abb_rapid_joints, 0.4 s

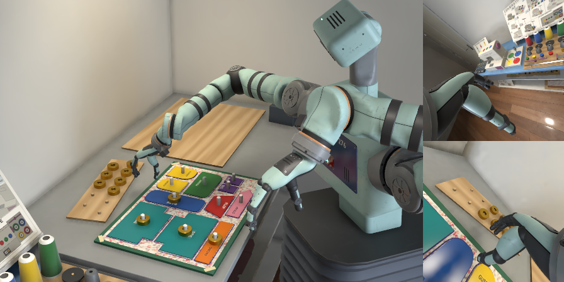R joints 31 85 -38 108 65 -76 102, 486 -463 70, -1 1 -100, 80 -60 -1, 53, tips 12 7 104, 20 72 105, 6 72 105. L joints 4 125 36 122 128 -87 86, 410 291 393, -1 0 -100, -98 -18 0, 81, tips 13 10 103, 18 -89 104, 3 -90 105. Torso joints 222. Base. Camera 744 933 885, -29 -85 -44, -95 32 0
T_ROB_R: MoveAbsJ [30.8,85.0,-38.1,107.7,64.8,-75.7,102.3], vmax, fine, tool0;
T_ROB_R: g_MoveTo 52.6;
T_ROB_R: Set_thumb [12.3,6.6,104.3];
T_ROB_R: Set_index [20.4,72.0,105.4];
T_ROB_R: Set_middle [5.9,71.6,105.0];
T_ROB_L: MoveAbsJ [3.5,124.6,35.8,121.5,127.8,-87.4,86.2], vmax, fine, tool0;
T_ROB_L: g_MoveTo 80.6;
T_ROB_L: Set_thumb [12.7,10.4,103.3];
T_ROB_L: Set_index [17.8,-89.1,104.3];
T_ROB_L: Set_middle [3.4,-89.5,105.2];
Set_torso [222.3];
Set_base [0.0,0.0,0.0];

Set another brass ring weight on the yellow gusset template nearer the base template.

T_ROB_R: MoveAbsJ [40.0,76.1,-38.5,78.7,68.3,-67.5,78.8], vmax, fine, tool0;
T_ROB_R: g_MoveTo 52.5;
T_ROB_R: Set_thumb [12.4,6.3,104.3];
T_ROB_R: Set_index [20.5,72.6,105.4];
T_ROB_R: Set_middle [5.9,72.5,105.0];
T_ROB_L: MoveAbsJ [3.5,124.6,35.8,121.5,127.8,-87.5,86.2], vmax, fine, tool0;
Set_base [-0.1,-0.1,0.0];
